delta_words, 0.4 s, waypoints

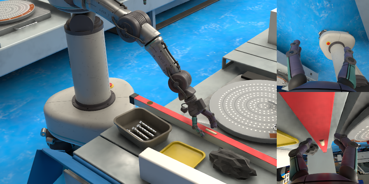R 165 787 1080, 45 80 -40, 71 -5 70, 44, tips 0 -28 96, 8 27 97, -8 27 97. L -11 584 1759, 0 100 0, 3 0 -100, 83, tips 0 50 96, 8 -49 97, -8 -49 97. Camera 877, -3 51 86, 100 6 0

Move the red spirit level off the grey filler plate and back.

R right 2 down 8 near 6 tipaway 0 open 1t500499499i500500500m500500500 L left 1 near 1
